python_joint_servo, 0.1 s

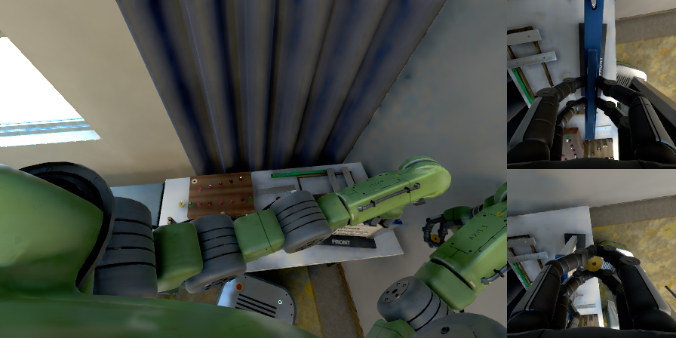R joints 35 -23 89 46 121 147 -112, 408 -432 285, 0 0 -100, -95 -30 0, 0, tips 20 2 143, 18 8 148, -18 5 146, -18 -1 143. L joints -53 39 35 22 39 -118 106, 441 -270 247, 1 0 -100, -97 -24 -1, 7, tips 19 11 146, 18 -12 146, -18 -11 147, -18 11 147. Torso joints 838. Base. Camera 100 18 892, 52 17 -84, 31 -95 0
right.servo_j([0.619, -0.393, 1.557, 0.797, 2.105, 2.566, -1.963])
right.gripper.move(0.000)
right.move_thumb(0.020, 0.002, 0.143)
right.move_index(0.018, 0.008, 0.148)
right.move_middle(-0.018, 0.005, 0.146)
right.move_ring(-0.018, -0.001, 0.143)
left.servo_j([-0.917, 0.684, 0.609, 0.386, 0.682, -2.053, 1.849])
left.gripper.move(0.007)
left.move_thumb(0.019, 0.011, 0.146)
left.move_index(0.018, -0.012, 0.146)
left.move_middle(-0.018, -0.011, 0.147)
left.move_ring(-0.018, 0.011, 0.147)
torso.move(0.838)
base.move(0.000, 0.000, 0.000)

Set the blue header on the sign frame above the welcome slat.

right.move_thumb(0.019, 0.029, 0.122)
right.move_index(0.018, -0.042, 0.103)
right.move_middle(-0.018, -0.039, 0.107)
right.move_ring(-0.018, 0.037, 0.110)
left.servo_j([-0.917, 0.682, 0.610, 0.387, 0.682, -2.053, 1.849])
left.gripper.move(0.008)
left.move_thumb(0.019, 0.013, 0.146)
left.move_middle(-0.018, -0.012, 0.146)
left.move_ring(-0.018, 0.012, 0.147)
